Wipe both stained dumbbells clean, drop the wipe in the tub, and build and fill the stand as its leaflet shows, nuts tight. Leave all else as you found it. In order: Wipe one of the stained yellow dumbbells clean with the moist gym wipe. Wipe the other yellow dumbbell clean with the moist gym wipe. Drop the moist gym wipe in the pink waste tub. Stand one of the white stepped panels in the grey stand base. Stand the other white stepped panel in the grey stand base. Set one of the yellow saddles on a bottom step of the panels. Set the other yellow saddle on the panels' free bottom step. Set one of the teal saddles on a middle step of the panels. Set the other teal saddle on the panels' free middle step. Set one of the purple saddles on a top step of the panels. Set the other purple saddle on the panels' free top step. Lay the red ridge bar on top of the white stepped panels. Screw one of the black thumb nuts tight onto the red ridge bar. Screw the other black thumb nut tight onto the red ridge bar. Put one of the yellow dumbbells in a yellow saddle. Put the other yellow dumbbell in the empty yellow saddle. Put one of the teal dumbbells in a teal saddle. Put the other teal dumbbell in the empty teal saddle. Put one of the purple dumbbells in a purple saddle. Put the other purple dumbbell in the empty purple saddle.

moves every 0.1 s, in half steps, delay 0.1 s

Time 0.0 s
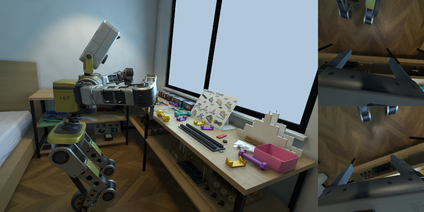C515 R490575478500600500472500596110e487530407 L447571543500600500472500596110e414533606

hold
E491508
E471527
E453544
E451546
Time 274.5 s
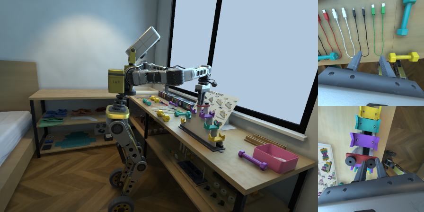C515 R573557502500600500427500431026e522512452 L523566644500600500512500401052e460504677

R499500502500538500500
R499500502500534500500
R499500502500536500500
R498500501500536500500
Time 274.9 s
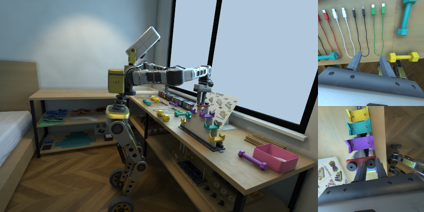C515 R573557502500600500411500455026e522512452 L523566644500600500512500401052e460504677

R498500501500536500500
R499500502500536500500
R499500502500536500500e498492499
R499500502500536500500
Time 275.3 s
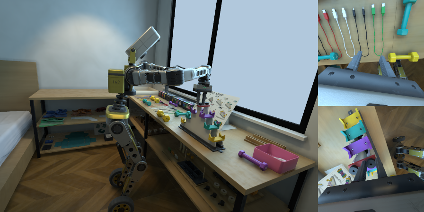C515 R573557503500600500402500480026e522512452 L523566644500600500512500401052e460504677

R500500500500538500500
R500500500500538500500
R498500499500536500500
R498500499500524500500
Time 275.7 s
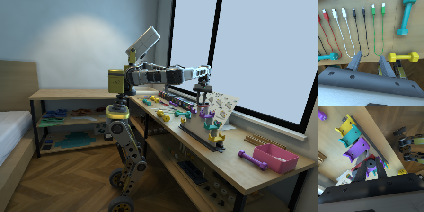C515 R573557503500600500400500505026e522511452 L523566644500600500512500401052e460504677

hold
hold
R500500500500504500510
R501500498500504500508
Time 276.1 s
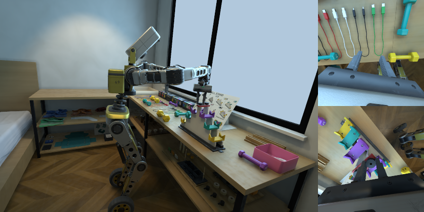C515 R572557503500600500401500511026e522511452 L523566644500600500512500401052e460504677

hold
hold
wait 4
R499500502
hold
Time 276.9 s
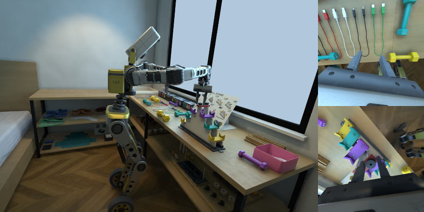C515 R572557503500600500401500512034e522511452 L523566644500600500512500401052e460504677

hold
hold
R500484500 L493504517501506502500
R500468500500498500500 L488510536501514502500
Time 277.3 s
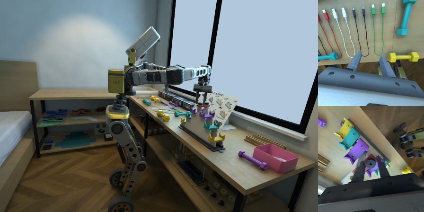C515 R572556503500600500401500512034e522511452 L523566644500600500512500401052e460504677

R501466498500492500500 L480518561503522505500
R501474496500484500500 L474524580506528508500
R502480494500476500500 L472528590506532508500
R503484490500468500500 L468528595506534508497
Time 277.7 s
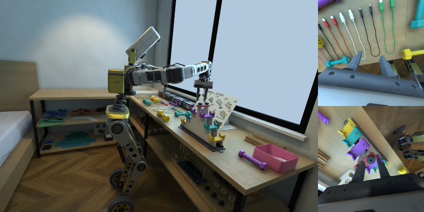C515 R573550502500600500400500503034e522509453 L518571659496600503493503400052e454508680

R503486490500464500500 L468526597508534508500
R503490490500464500500 L470526597509534506500e467510506
R503494490500464500500 L470528597509534506500
R501494490500464500500 L470528596509536506500
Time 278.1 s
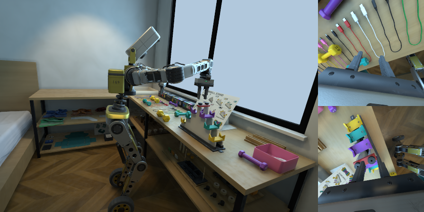C515 R573547500500600500403500476034e521509452 L511577680492599510468507406049e445512682

R501496490500464500500 L472528596511536505500
R503498490500464500500 L472526598511534505497
R503498490500464500500 L472526598509534505500
R503498490500464500500 L472528598510536503500
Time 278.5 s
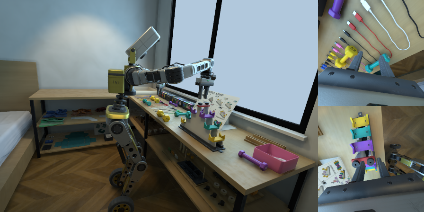C515 R573546498500600500413500450034e521509452 L505583702492598520444512418046e440515682

R503498490500462500500 L472526596512536503500
R503500490500462500500e497494497 L472526596512534503500
R503500490500464500500 L474526597512534501500
R501500490498464499500 L472528596511536499500
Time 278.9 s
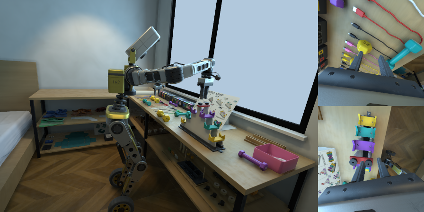C515 R574546496500600500431500428034e520509451 L498589724496596529424516437046e436518683

R501500490498464499500 L476526589511532499500
R503500490500464500500 L480524575510528501500
R503500490500464500500 L488522551506520500500
R503500490500464500500 L495520528502510499500
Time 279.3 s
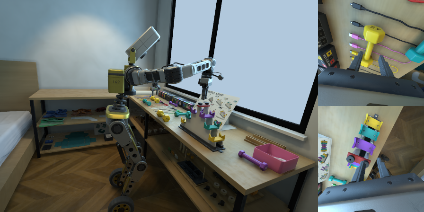C515 R574546493500600500454500411034e520509450 L493595742503593536412520457046e435520683

R501500490500464500500 L499512510502504499500
R501500490500464500500 L499504502
R503500490500462500500 L500500500500500500500
R503500490500464500500 L500500500
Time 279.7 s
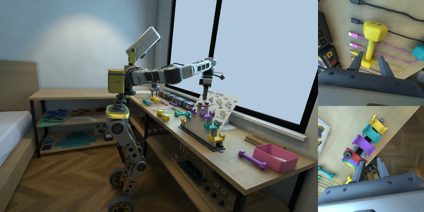C515 R575546491500600500480500402034e519510450 L493597744505593537411521460046e437521683

R503500490500464500500
R503500490500464500500
R503500490500464500500
R503500490500464500500
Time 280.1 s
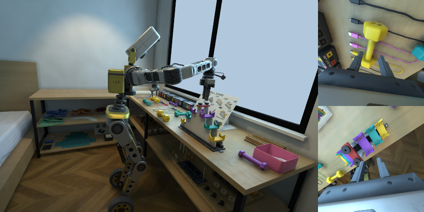C515 R575546489500600500509500400034e519510449 L493597744505593536411521460046e437521683

R503500490500464500500
R500500492500468500500
R500500494500474500500
R501500496500482500500
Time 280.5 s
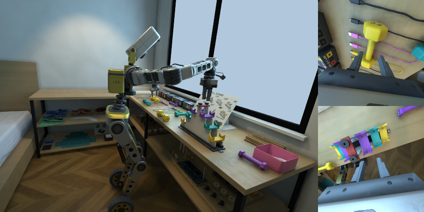C515 R576546487500600500534500406034e518511448 L493597744505593536411521460046e437521683

R501500498500492500500
hold
R500500500
hold
L500502500
L503516505
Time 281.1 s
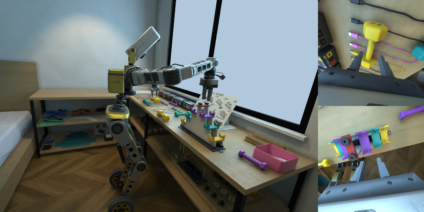C515 R576546487500600500539500408034e518511448 L493597744505593536411521460046e437521683

L505534512
L507550519
L506558522
L503550519
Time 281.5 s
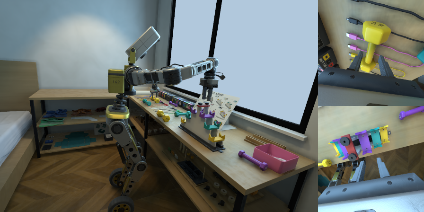C515 R576546487500600500539500408034e518511448 L494604747505593536411520460046e442523682

L503536513
L502518507
hold
hold
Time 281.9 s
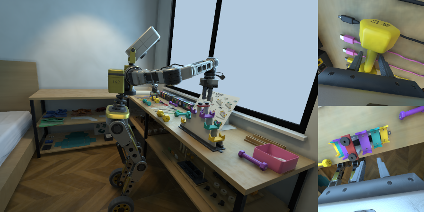C515 R576546487500600500539500408034e518511448 L494612750505593536411520460046e450528681

L498500499500500500460
L498500499500500500460
L500500500500500500474
hold
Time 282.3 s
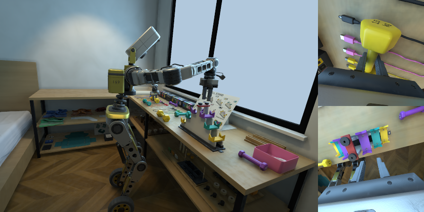C515 R576546487500600500539500408034e518511448 L494612750505593536411521460025e449528681

hold
hold
L500482500
L501462496500502500500
L507444488502504499500
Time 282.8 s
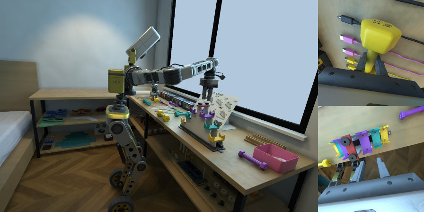C515 R576546487500600500539500408034e518511448 L494611750505593536410520460025e449528681

L513440468502506499500
L522446442500512500500
L527460422500516500500
L533470407500520500500
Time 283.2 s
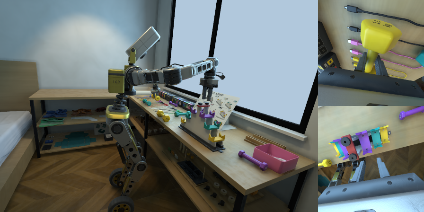C515 R576546487500600500539500408034e518511448 L497601741507593536408519467024e440522682

L536476398500522500500
L539474394498522499500
L537474394498522499500
L539474394500524500500e496492501
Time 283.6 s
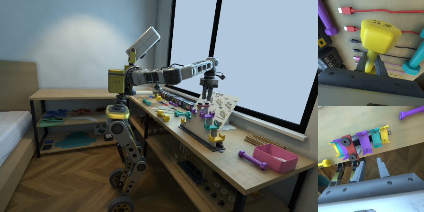C515 R576546487500600500539500408034e518511448 L505598719512593534403519482024e433521682

Re496496499 L537476394500524500500e510488501
L537474394500522500500
L537474394500522500500
L537474394500524500500
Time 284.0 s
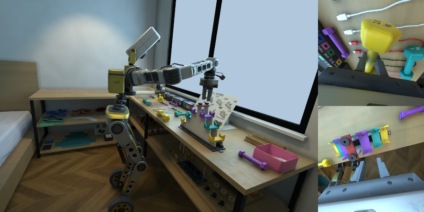C515 R576546487500600500539500408034e518510448 L512595696517593532402518499024e435519683

L535476393499524502500
L534476395499522502500
L534476395500522500500
L534476395500524500500e558482491
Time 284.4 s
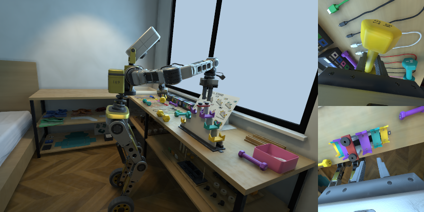C515 R576546487500600500539500408034e518510448 L520591673521594528403517516024e443517682

L534476395500524500500e568478485
L534476395500522500500e572478480
L532476395500522500500
L532476397502522501500
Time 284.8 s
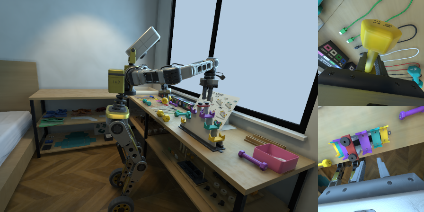C515 R576546487500600500539500408034e518510448 L528588650525594524407516533024e458513679

L532474395500522500500
L532476397500522500500
L532476397500522500500
L532476397502524501500e576488442
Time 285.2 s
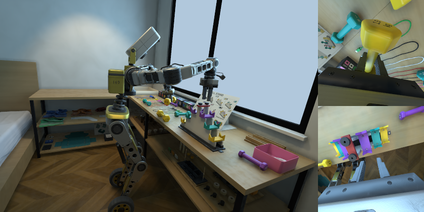C515 R576546487500600500539500408034e518510448 L536585627528594520414515548024e475511671

L532476397502524501500e570484438
L534476397500522500500e566488433
L532476397500522500500e560492429
L532474397501522498500e555492426
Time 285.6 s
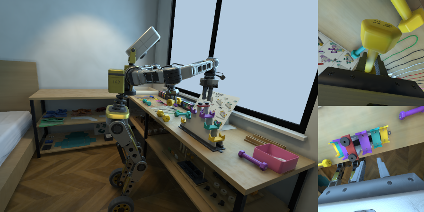C515 R576546487500600500539500408034e518510448 L543582604529594516423514563024e491509658

L530474396501522498500e549494424
L530476396500522500500e544494423
L532476397500522500500e538496419
L532474397501522498500e533498418
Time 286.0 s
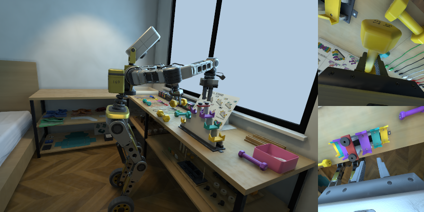C515 R576546487500600500539500408034e518510448 L550579581531594511435513575024e503508641

L532476397501524498500e527498416
L531474399500524500500e523502413
L531474401500522500500e518504412
L527480408501518498500e510504416
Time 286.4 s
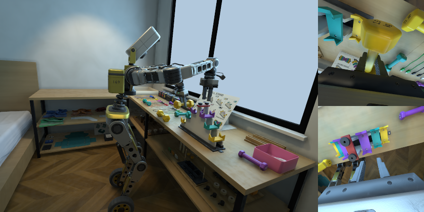C515 R576546487500600500539500408034e518510448 L558575558532595505449512585024e509509622

L523488421501516498500e506510425
L517500445501512498500e502514445
L511518468501508498500e501518465
L506544487e501522482
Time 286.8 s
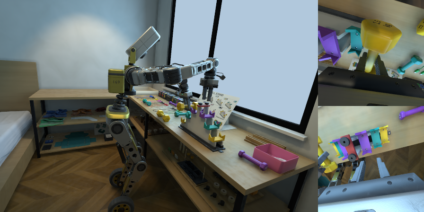C515 R576546487500600500539500408034e518510448 L563576542532595502459512591024e511512605

L502558499
L499554504
L498536501
L498512501
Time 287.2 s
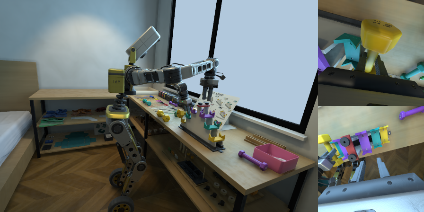C515 R576546487500600500539500408034e518510448 L563589541533595502460512591024e511519601

L498496501
hold
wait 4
L498488499
hold
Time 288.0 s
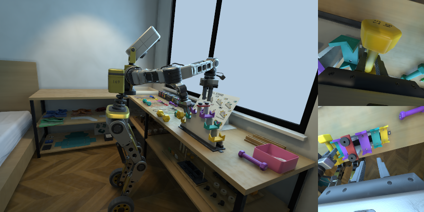C515 R576546487500600500539500408034e518510448 L563591541533595502460512591024e511521601

hold
hold
L496496501500498500500
L495504503500494500500
L496508501
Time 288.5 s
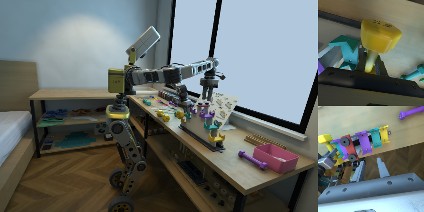C515 R576546487500600500539500408034e518510448 L563591541532595503459512590024e511521601

L498508499
L498506499
L498506501
L498508499
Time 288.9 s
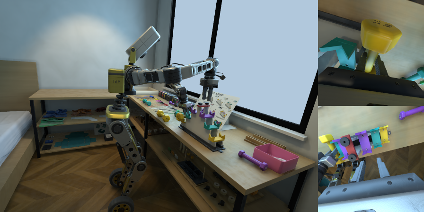C515 R576546487500600500539500408034e518510448 L563595542532595503458512590024e511523600

L498508499
hold
hold
hold
L498502501502498501510
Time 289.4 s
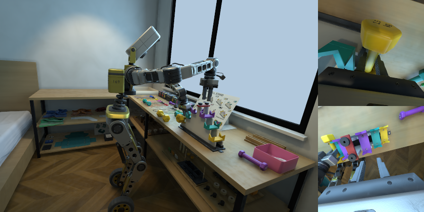C515 R576546487500600500539500408034e518510448 L563597541533594503458512590024e511524600

L497502503502498501508
hold
hold
L500502500
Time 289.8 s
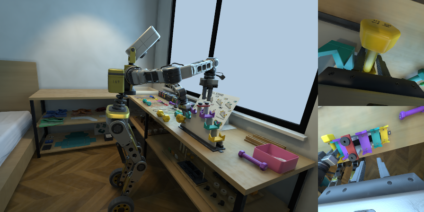C515 R576546487500600500539500408034e518510448 L563598542533594504457511590032e511524600

hold
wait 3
L498502499
hold
L500502500
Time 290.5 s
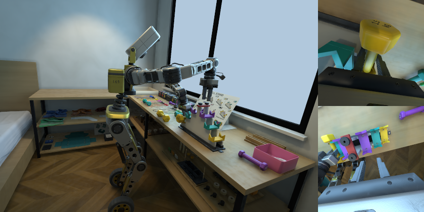C515 R576546487500600500539500408034e518510448 L563598542532595504457511590032e511525599

hold
hold
hold
L494482498
L490464497
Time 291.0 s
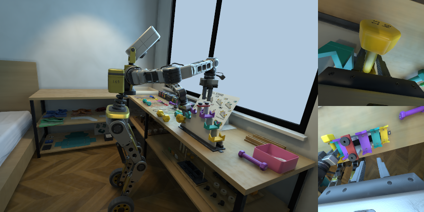C515 R576546487500600500539500408034e518510448 L563598542532595504457511590032e511525599

L490450499
L491444502
L494444507
L492450514499500502500
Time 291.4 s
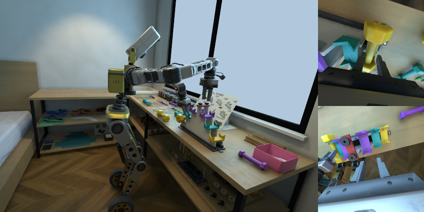C515 R576546487500600500539500408034e518510448 L561586542533594504457511590032e511519602

L486464538499500504500
R499500502 L480478561500500506500
R493500512500494500500 L472488580500500508500
R485500525500488500500 L467494593499500510500
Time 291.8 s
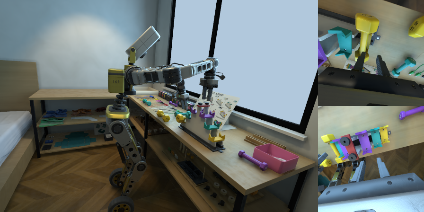C515 R575546487500600500540500408034e518510448 L557579552529596503457510590032e511513612

R474502543500480500500 L465494600499500510500
R465504561500472500500 L462494602499500510500
R457506573500468500500 L462496602499500510500
R454510579499466502500 L464496602499500510500
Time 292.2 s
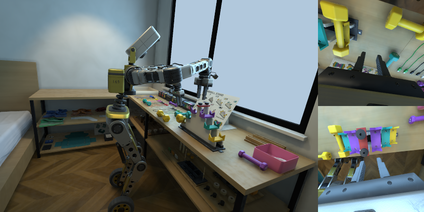C515 R569546498500600500555500417034e518510449 L549578574523597502456508590032e506510633

R454516579499466502500 L465494600499500510500
R454522579500464500503 L463494600499500510500
R454532577500464500500 L463496600499500510500
R454540577502466501506 L463496600499500510500e433492571
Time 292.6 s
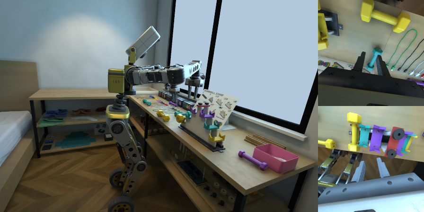C515 R559551516500600499576499435034e523510454 L540577596516599501456506590032e495509653

R454546577502466501500e526504536 L464494602499500510500
R454548577500466500508 L465492600499500510500
R456548577500466500500 L465494600500500508500
R456550577502466501500 L463496600500500508500
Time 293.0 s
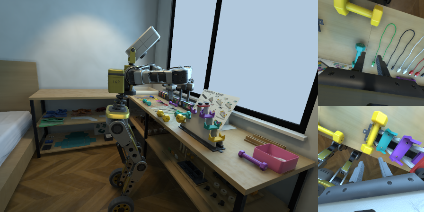C515 R549561533500600499590499457042e529512462 L532575619509600500456504590032e480509668

R454550577502464501500 L463494598501500511500
R455550575500464500505 L467494591501500511500
R455550575500466500500 L475496570
R454550577502466501500 L483498547499498504500
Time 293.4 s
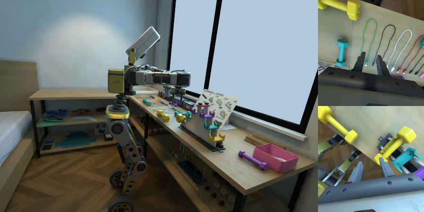C515 R538572550500600500599500483047e536516476 L525574639502600500456501590032e464511677

R454550577502466501500e517522581 L491498525
R457552575500466500504e512518586 L498500508501500502500
R456550577500466500500 Le505492497
R454548577502466501500
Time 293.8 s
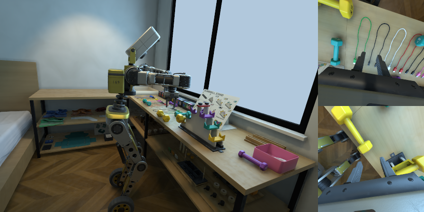C515 R528584567500600499600500510051e540521494 L523574644500600500456500590032e460512678

R457548573502468501500
R461546566500470500503
R469534552500476500500
R478522536502484499500
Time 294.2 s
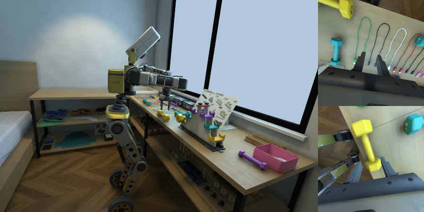C515 R519594583500600499594501533054e539527513 L523574644500600500455500590032e460511678

R489512518502492501500
hold
hold
hold
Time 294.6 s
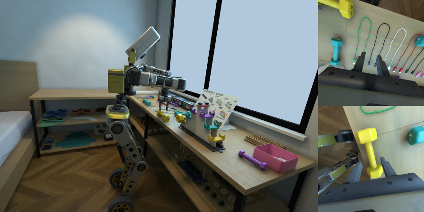C515 R517596586500600500592500538054e538529518 L523574644500600500455500590032e460511678

R500516500
R499536502501500498500
R499554502
R500562500
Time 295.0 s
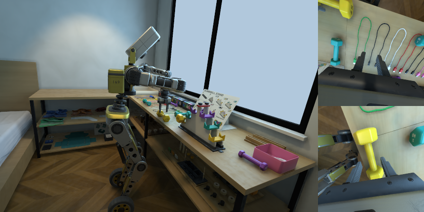C515 R517602586500600500592500538054e537531518 L523574644500600500455500590032e460511678

R502554501
R502538501
R500520500
hold
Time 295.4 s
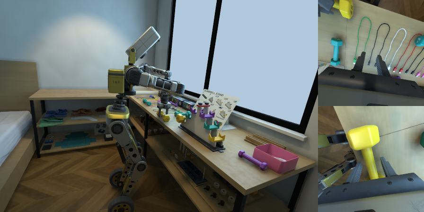C515 R517612586500600500592500538054e536537519 L523574644500600500455500590032e460511678

hold
R500500500500500500460
R500500500500500500460
R500500500500500500460
